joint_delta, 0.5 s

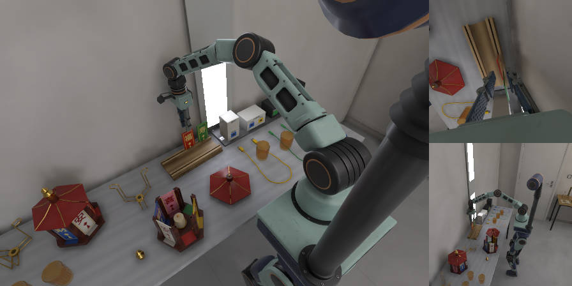R joints 8 63 34 62 -33 64 -69, 666 97 176, 0 1 -100, 100 8 0, 30. Torso joints 431. Base. Camera -113 389 873, 61 -34 -71, -54 -84 -7

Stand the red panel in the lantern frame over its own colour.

R502533499510474459515500 B500500500
